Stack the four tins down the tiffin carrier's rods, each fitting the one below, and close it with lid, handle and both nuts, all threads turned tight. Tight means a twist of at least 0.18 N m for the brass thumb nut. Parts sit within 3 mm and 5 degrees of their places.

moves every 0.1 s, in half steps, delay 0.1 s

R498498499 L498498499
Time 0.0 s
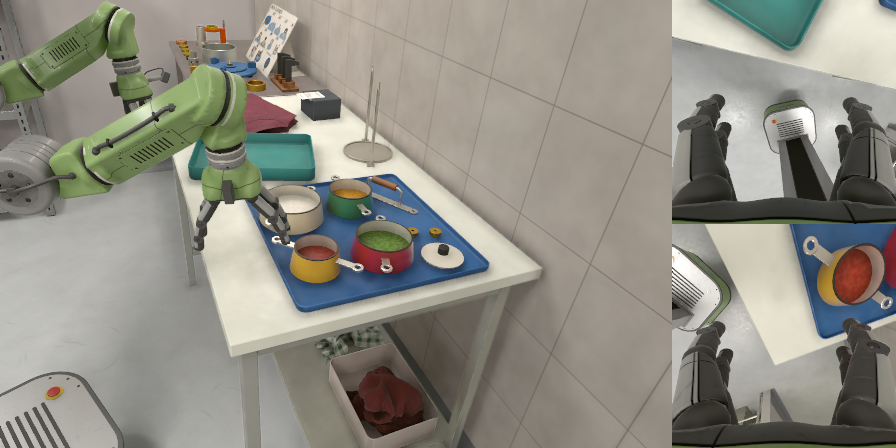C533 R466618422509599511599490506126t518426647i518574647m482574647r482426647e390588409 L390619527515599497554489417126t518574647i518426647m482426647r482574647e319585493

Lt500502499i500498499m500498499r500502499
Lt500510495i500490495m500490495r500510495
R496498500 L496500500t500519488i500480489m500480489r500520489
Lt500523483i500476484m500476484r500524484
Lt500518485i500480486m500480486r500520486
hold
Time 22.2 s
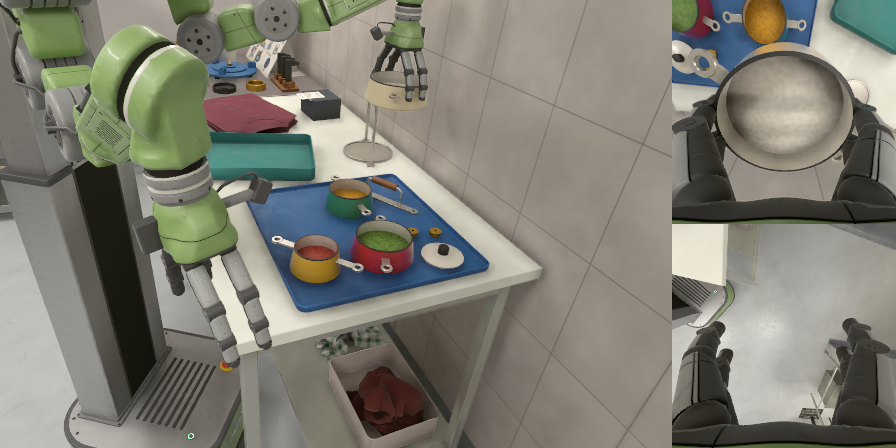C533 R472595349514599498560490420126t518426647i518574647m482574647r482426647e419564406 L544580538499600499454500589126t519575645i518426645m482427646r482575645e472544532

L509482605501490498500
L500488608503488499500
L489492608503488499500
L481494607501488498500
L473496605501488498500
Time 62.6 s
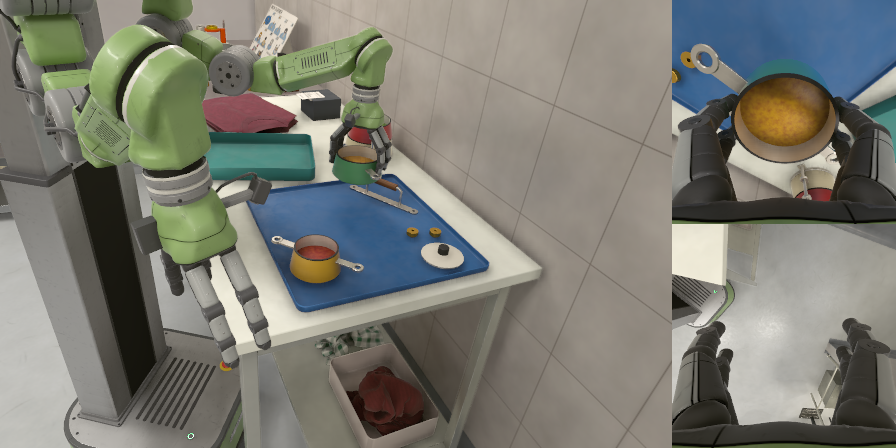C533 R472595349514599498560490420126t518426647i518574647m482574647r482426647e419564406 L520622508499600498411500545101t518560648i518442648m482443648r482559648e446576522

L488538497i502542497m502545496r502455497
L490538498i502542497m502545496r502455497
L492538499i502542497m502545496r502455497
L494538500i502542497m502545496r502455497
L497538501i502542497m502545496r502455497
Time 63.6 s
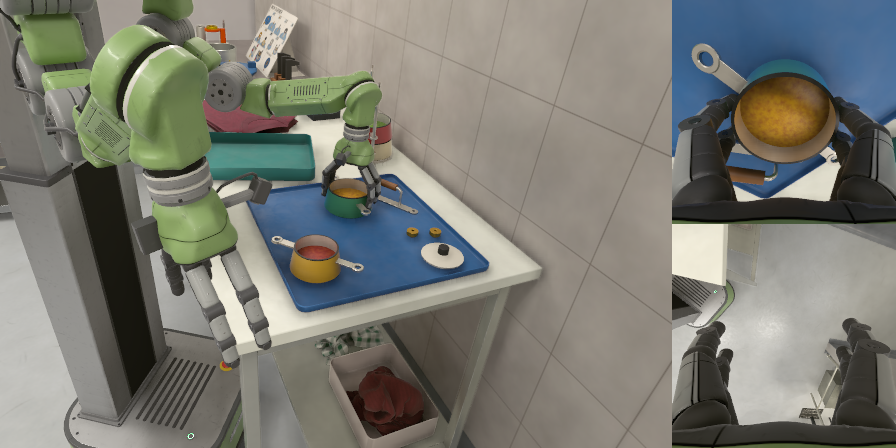C533 R472595349514599498560490420126t518426647i518574647m482574647r482426647e419564406 L517643507499600498410500544101t518560648i518442648m482443648r482559648e442585523

Li502542497m502546496r502454497
Li502542497m502546496r502455497
Li502542497m502546496r502455497
Li502542497m502546496r502454497
Li502542497m502546496r502454497
Li502542497m502546496r502454497
Lt499485502i501522501m501524501r501477502
Lt500501500i500500501m500500501r500500501
Li500499500m500499500r500501500
Lt500501500i500498500m500498500r500501500
Lt500501500i500499500m500499500r500501500
Lt500502500i500498500m500498500r500502500
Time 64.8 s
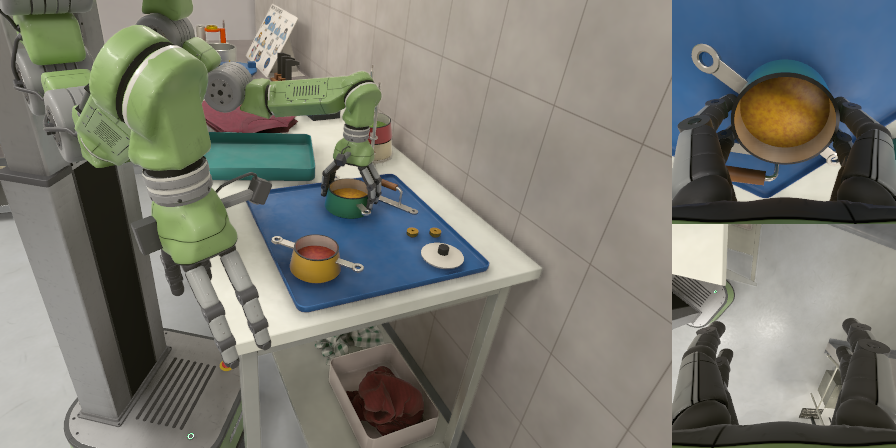C533 R472595349514599498560490420126t518426647i518574647m482574647r482426647e419564406 L517643506499600498410500544106t518562648i518440648m482440648r482562648e442585523

L497502501t500503500i500498500m500498500r500502500
Lt500502500
Lt500502500m500499500
Li500499499m500498499
Lt500500499i500498499m500498499r500501499
Lm500498499
Li500498499m500498499
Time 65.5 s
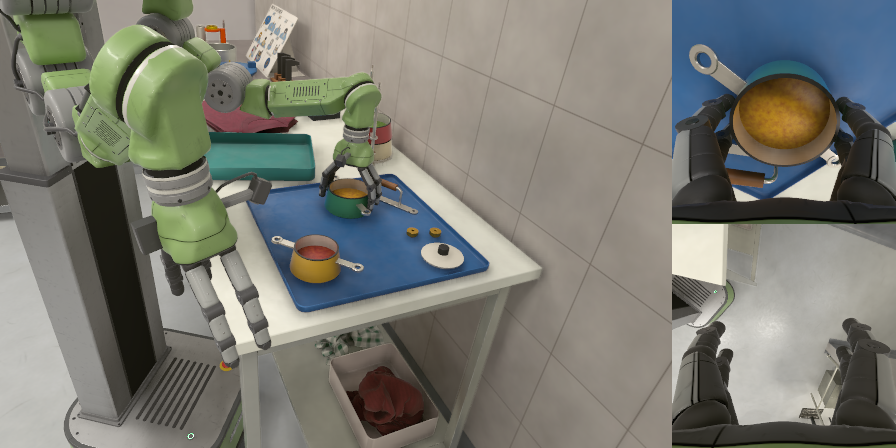C533 R472595349514599498560490420126t518426647i518574647m482574647r482426647e419564406 L517643506498600497410500544113t518566647i518436647m482435647r482565647e442585523

hold
Lm500499500r500501500
L499500504i500499500
L500500504
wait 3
L497478501t500504500i500496500m500496500r500504500
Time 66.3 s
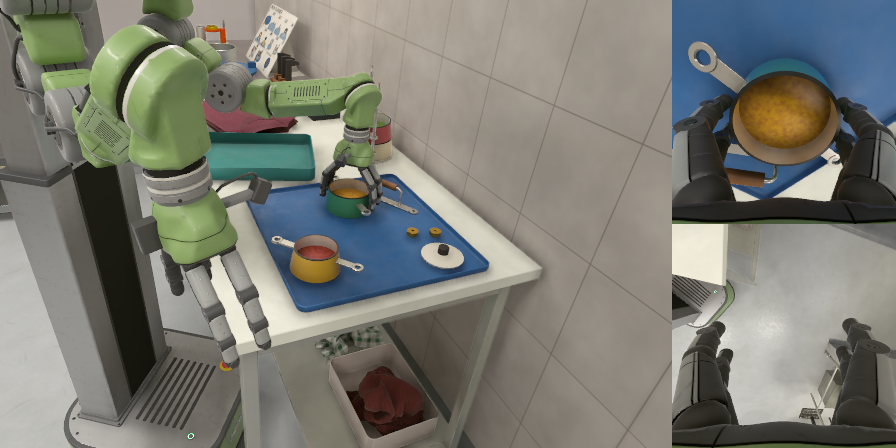C533 R472595349514599498560490420126t518426647i518574647m482574647r482426647e419564406 L517644507498600497410500544115t518565647i518434647m482435647r482566647e442585523

L497454503
L500426504
L504410510t500501500i500499500m500499500r500501500
L518410529502504501500t500506499i500494499m500494499r500506499
L530422549502508501500t500509497i500491497m500490497r500509497
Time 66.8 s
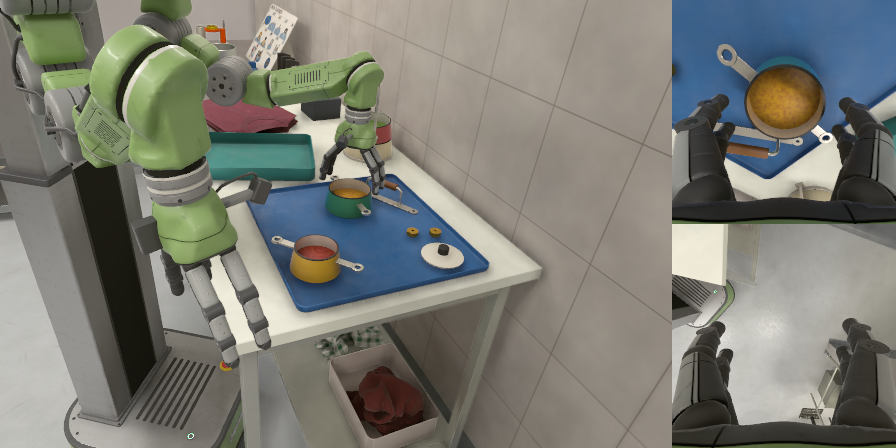C533 R472595349514599498559490420126t518426647i518574647m482574647r482426647e419564406 L517630508499600497410500544123t518570646i518430647m482431647r482570647e443580523

L538432561500510500500
L538438567500510500500
L536442571503512499500
L533442574503512499500t500501500
L530440575501512498500
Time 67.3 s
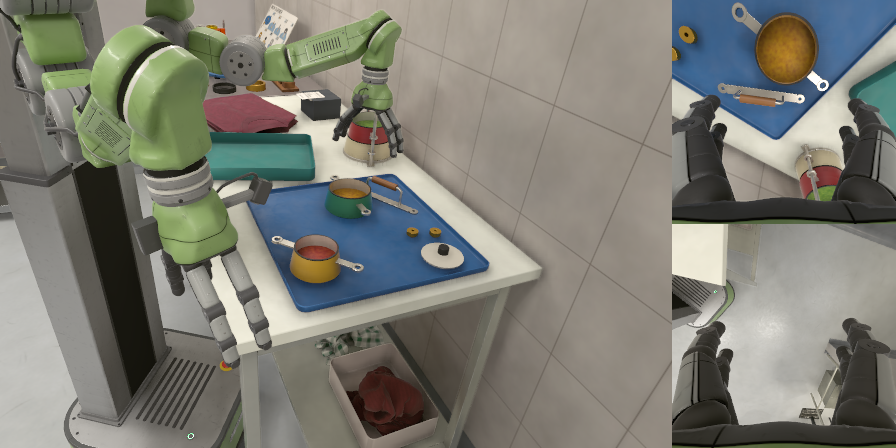C533 R472595349514599498560490420126t518426647i518574647m482574647r482426647e419564406 L528611524499600498415500553126t518579643i518422644m482421644r482578644e454567527

L527440578501510498500
L524442579503510499500
L521442582502510501500
L518440583500512500500
L515442586501512498500
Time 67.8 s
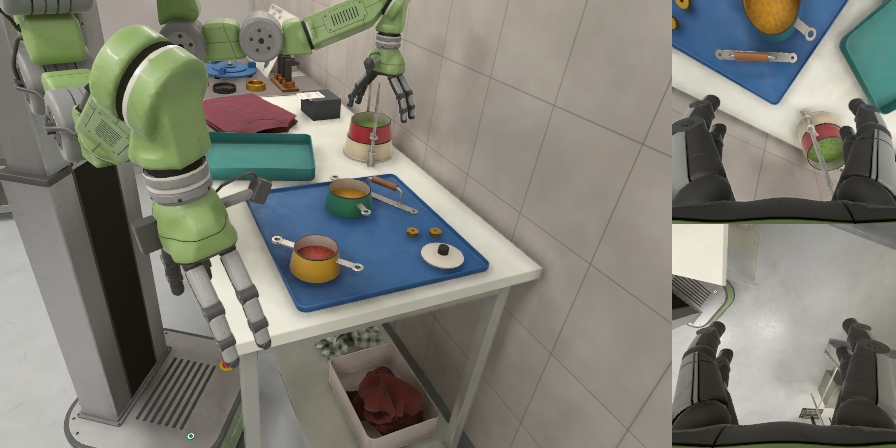C533 R472595349515599498559490420126t518426647i518574647m482574647r482426647e419564406 L535596545499600499421500561126t518579644i518422644m482421644r482579644e463554535

L512444587503510499500
L509444590503510499500
L503450594503512499500
L497458598501512498500
L489472601501512498500
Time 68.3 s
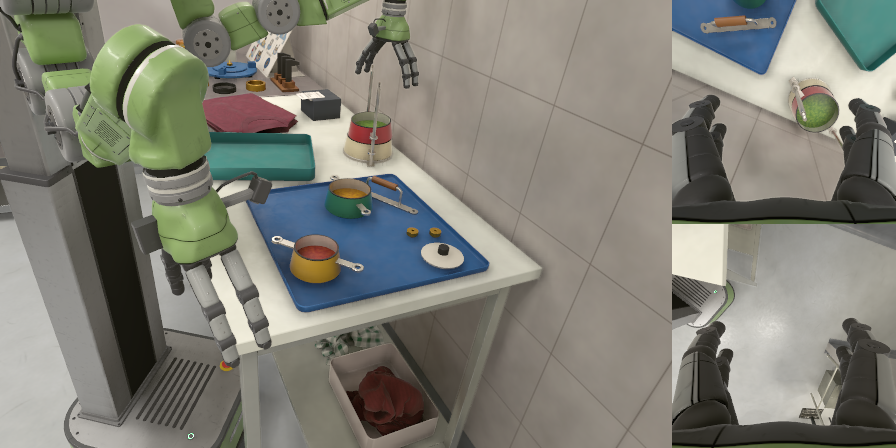C533 R472595349515599498560490420126t518426647i518574647m482574647r482426647e419564406 L537582568499600500428500569126t518579644i518422644m482421644r482579644e469541546

L484484604503512499500
L482510594503510499500
L481534579503508499500
L484556552503506499500
L489566528
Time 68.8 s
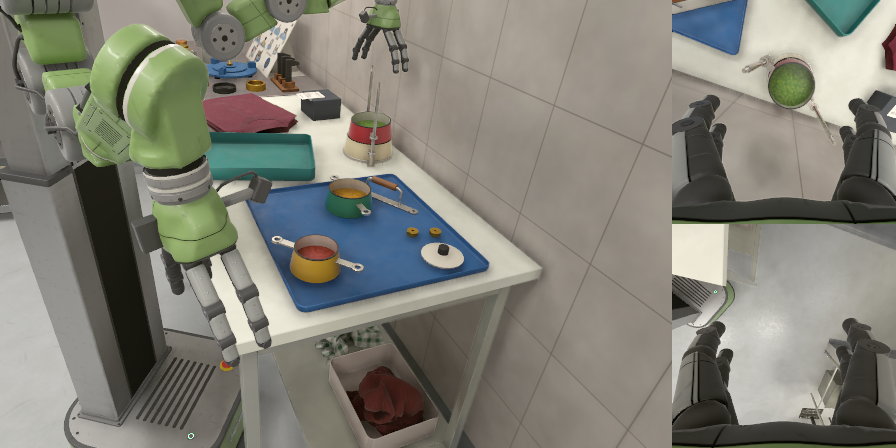C533 R472595350514599498560490420126t518426647i518574647m482574647r482426647e419564406 L534584592500600500434500575126t518579644i518422644m482421644r482579644e469543556

L494572510
L497576503
L498576499
L498576499
L498576499
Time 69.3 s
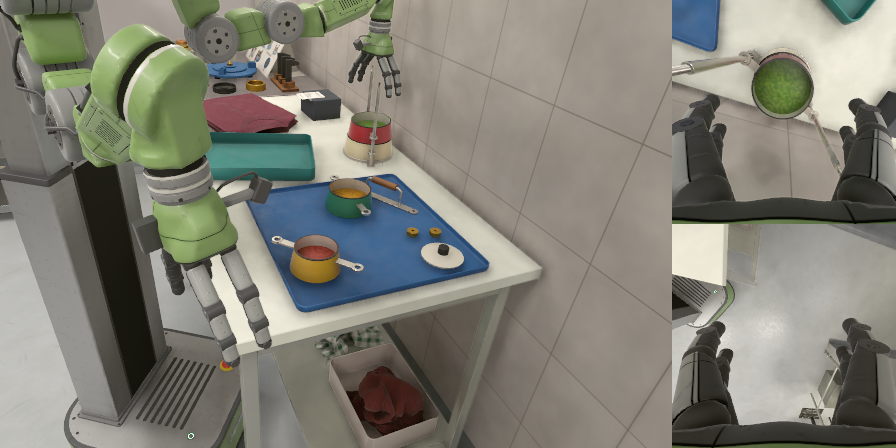C533 R472595349514599498560490420126t518426647i518574647m482574647r482426647e419564406 L533604595500600500435500576126t518579644i518422644m482421644r482579644e468556556

L497574501
L497562501
L498548499
L498526499
L496510499
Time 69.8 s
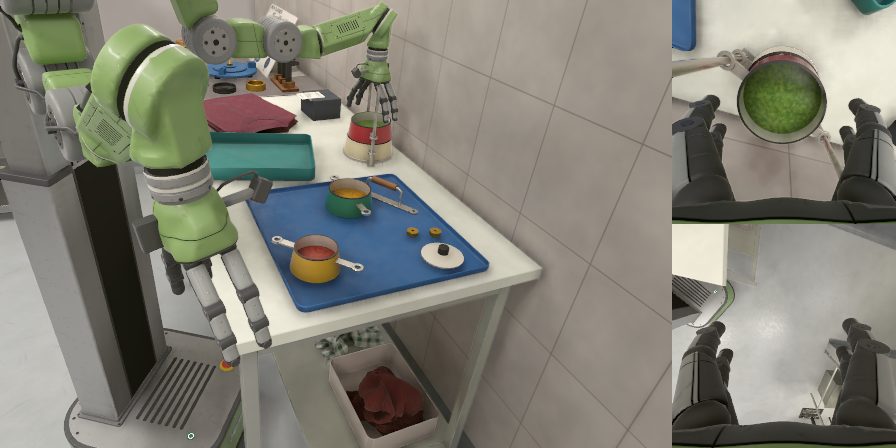C533 R472595350514599498560490420126t518426647i518574647m482574647r482426647e419564406 L533620595500600500435500576126t518579644i518422644m482421644r482579644e467565555

hold
hold
hold
L498498499
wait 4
L496496499
hold
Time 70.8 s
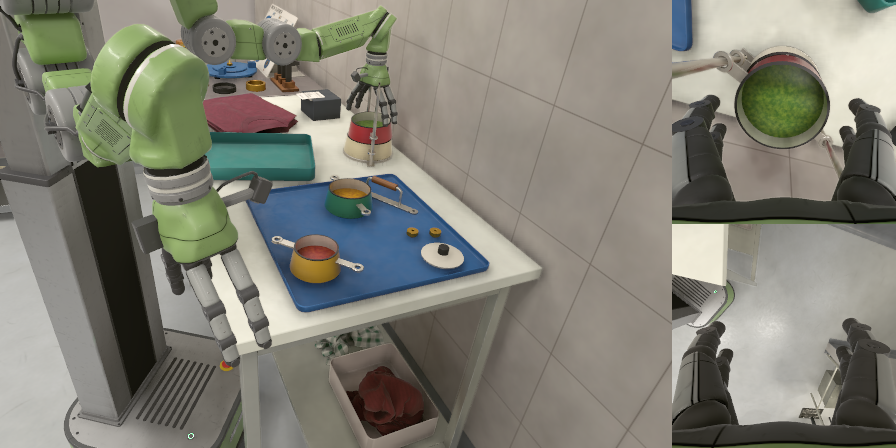C533 R472595350514599498560490420126t518426647i518574647m482574647r482426647e419564406 L533621595500600501435500576126t518579644i518422644m482421644r482579644e467565555

hold
hold
L500510500500502500500t500495502i500504502m500505502r500496502
L501524498
L501532498t500498502i500501501m500501501r500499501
L502532501498500499500t500494502i500509503m500509503r500491503
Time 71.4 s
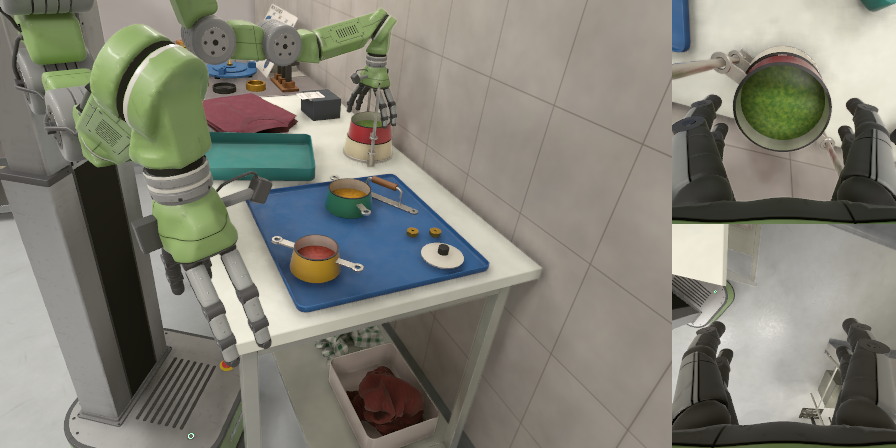C533 R472595349514599498560490420126t518426647i518574647m482574647r482426647e419564406 L533624594500600501436500577126t518575645i518424645m482425645r482576645e467566555

L502530501t500501500i500500501m500501501r500500501
L500524500t500495502i500508503m500508503r500492503
L498514499500500500500t500502500i500497500m500497500r500503500
Lt500501500i500498499r500502499
Lm500496499
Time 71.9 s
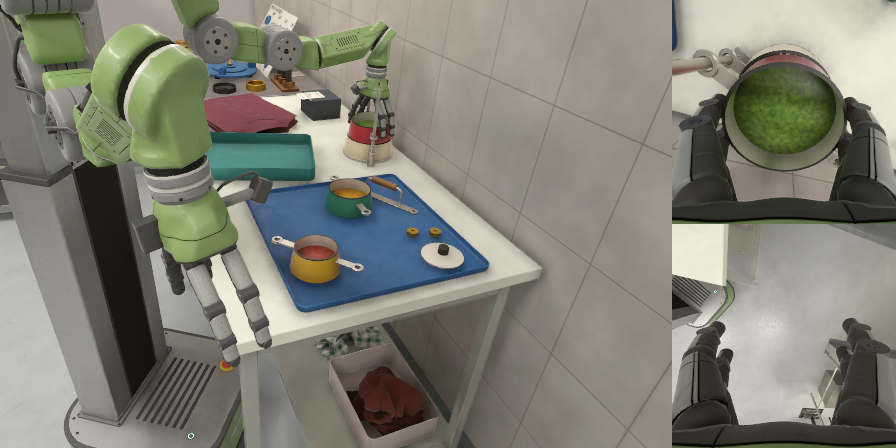C533 R472595350514599498560490420126t518426647i518574647m482574647r482426647e419564406 L534630595500600500436500577126t518573647i518428647m482428647r482572647e467568555

Lt500498500i500502500m500502500r500498500
Lt500491500i500508500m500509500r500491500
Lt500493502i500505502m500505502r500496502
Lt500488503i500519504m500519504r500482505
Lt500477504i500536504m500537504r500464505
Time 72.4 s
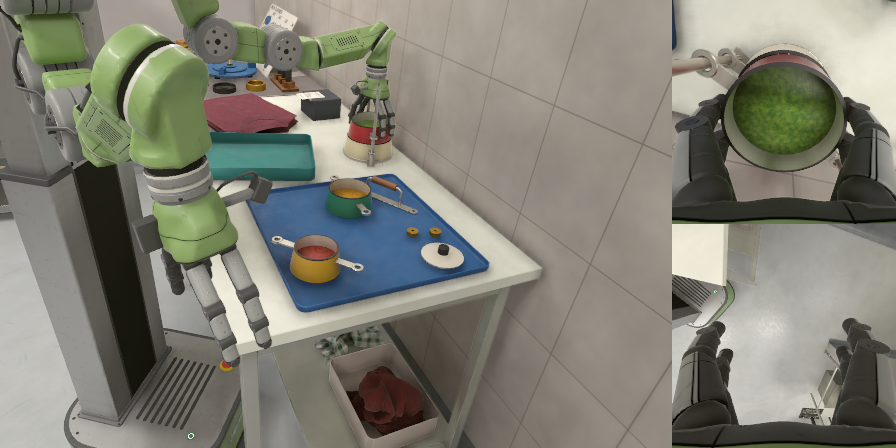C533 R472595350514599498560490420126t518426647i518574647m482574647r482426647e419564406 L534630595500600500436500577121t518568647i518431647m482431648r482570647e467568555

Lt500468503i500549501m500550501r500450502
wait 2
L498492499
L498484499
L498484499
hold
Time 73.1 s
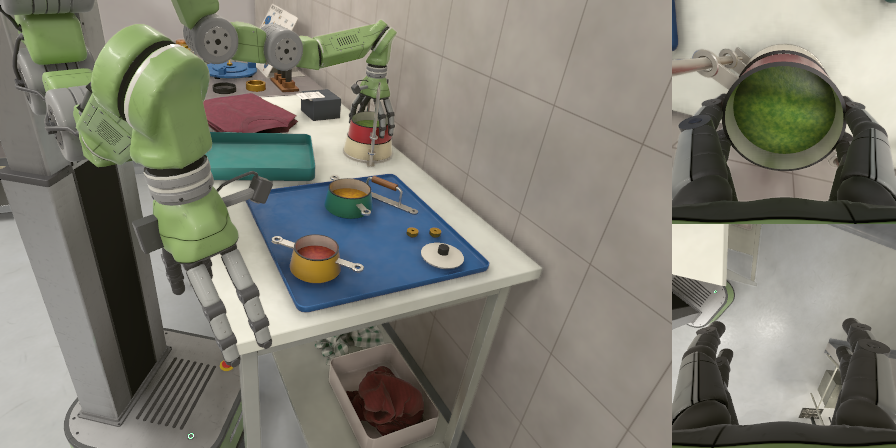C533 R472595350514599498560490420126t518426647i518574647m482574647r482426647e419564406 L534629594500600500436500577116t519567648i518434648m482434648r482567648e467568555

hold
hold
hold
hold
L498498499497502503500
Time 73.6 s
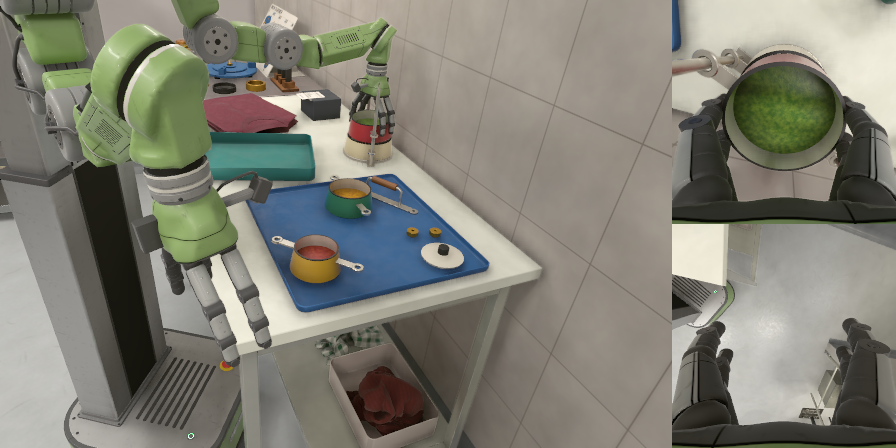C533 R472595350514599498560490420126t518426647i518574647m482574647r482426647e419564406 L534628594500600500436500577116t519567648i518434648m482434648r482567648e467568555

L496500499493502506500
L496500499491500505500
L496502499494500504500
L497506501
L498508499
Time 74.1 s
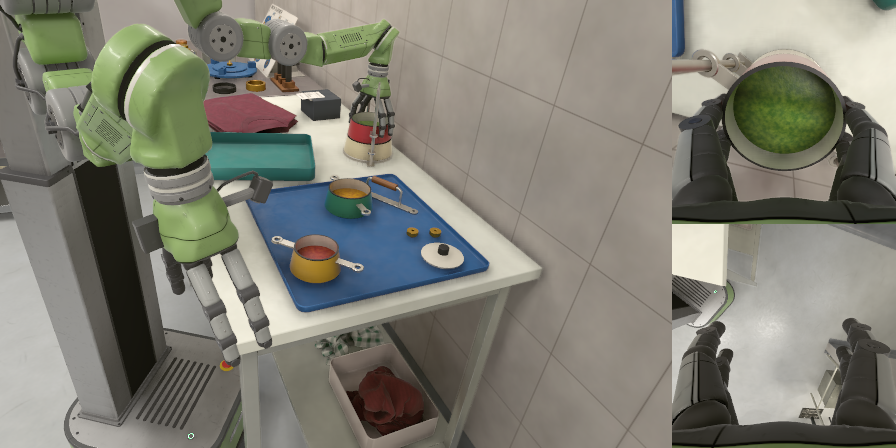C533 R472595350514599498560490420126t518426647i518574647m482574647r482426647e419564406 L534630594496600495436501577116t519567648i518434648m482434648r482567648e470565558

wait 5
Lt499484503i500524504m500524504r500476504
Lt499500500i500500501m500500501r500500501
Lt500501500i500499500m500499500r500501500
Lt500502500i500499500m500499500r500501500
Lt500502500i500499500m500499500r500501499
Lt500502500i500498500m500498499r500502499
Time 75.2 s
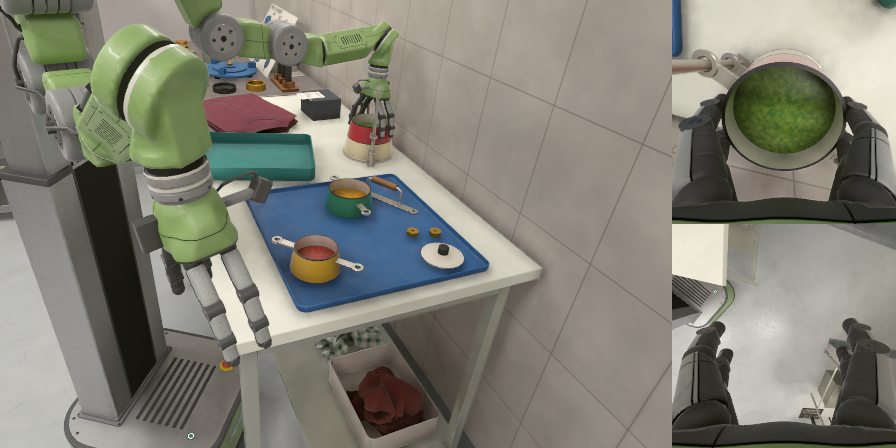C533 R472595350514599498560490420126t518426647i518574647m482574647r482426647e419564406 L534631594496600495436502577123t519570648i518431648m482430648r482570648e470566558

Lt500507498i500493498m500493497r500507497
Lm500493497r500508497
Li500495498m500495498r500505498
hold
hold
Lt500500499i500499499
Lm500499500
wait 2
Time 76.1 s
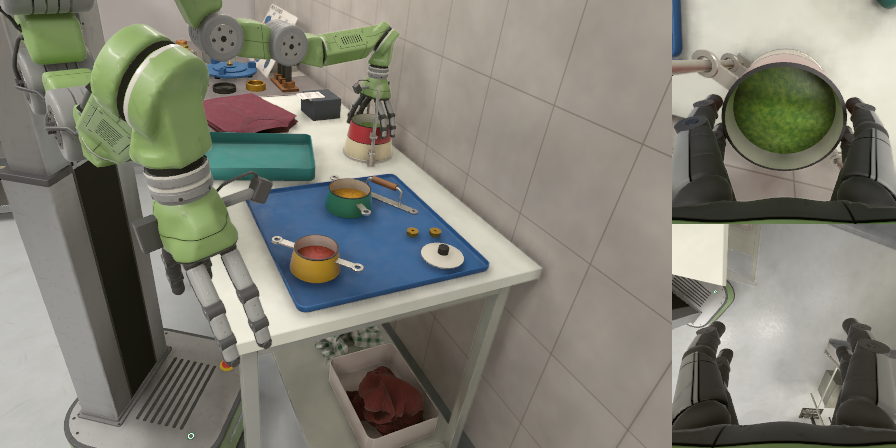C533 R472595350514599498560490420126t518426647i518574647m482574647r482426647e419564406 L534631594496600495436501577126t519577645i518423645m482423645r482577645e470566558

L497476501t500502499i500498499m500498499r500502499
L497450501t500504498i500496498m500497498r500504498
L498420499r500503498
L496402499t500494503i500502502m500505502r500496502
L498388499t500491504i500505503r500494503
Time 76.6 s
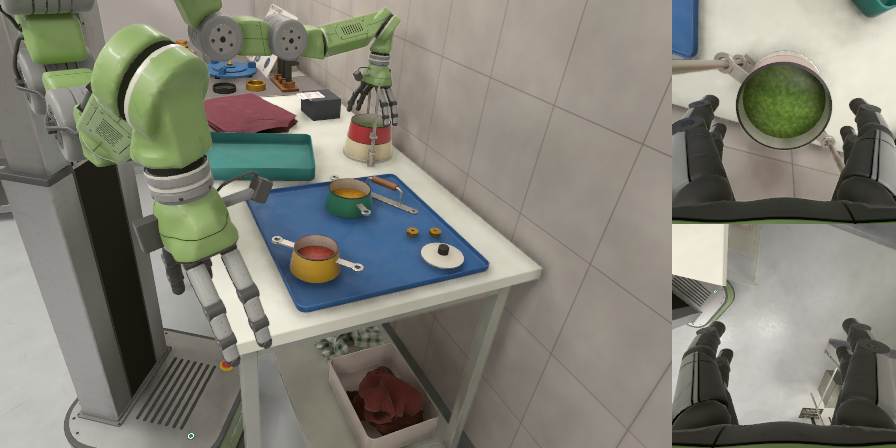C533 R472595350514599498560490420126t518426647i518574647m482574647r482426647e419564406 L534619594496600495436502577126t519580643i518420643m482421644r482579644e470562558

L498384499t500492503i500506503r500495503
L498382499t500497500i500508501m500504501r500495501
L499384497t500501500m500505501r500495501
L502388486500498500500i500504500m500504500r500496500
L503402465501496496500t500499500
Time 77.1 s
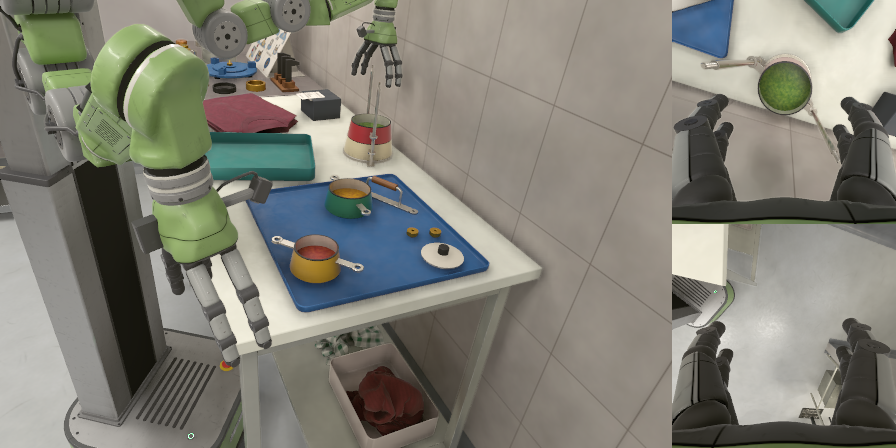C533 R472595350514599498560490420126t518426647i518574647m482574647r482426647e419564406 L534587593497600495436502577126t519573647i518431646m482430647r482570647e471542558

L506438431503492493500t500496501i500505501m500504501r500496501
L507478403504488489500t500491502i500513503m500512503r500488503
L507506391503488486500t500499501i500502501m500502501r500498501
L506518390504488484500t500501499i500495499m500497499r500503499
L501528395502486486500i500492498m500493498
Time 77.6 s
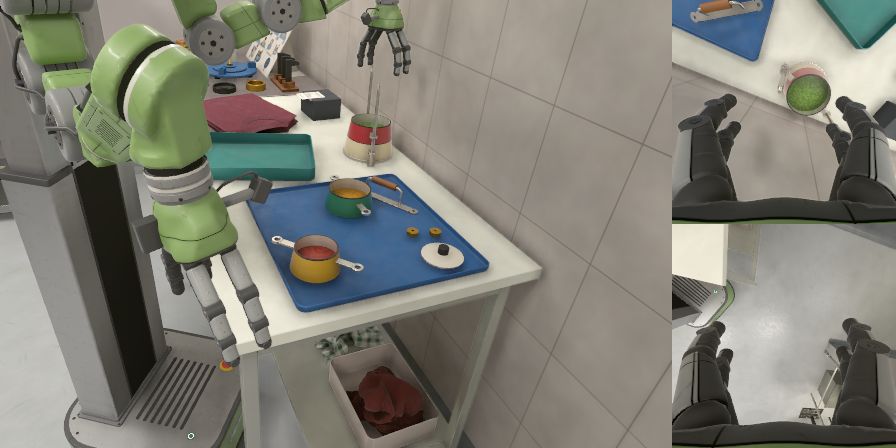C533 R472595349514599498559490420126t518426647i518574647m482574647r482426647e419564406 L537581570508600500429506570117t519568648i518435648m482435648r482565648e465548545

L495536399500486485500
L494544403497488486500
L491548406496488488500
L487550409497488490500e460552460
L480550410496488494500
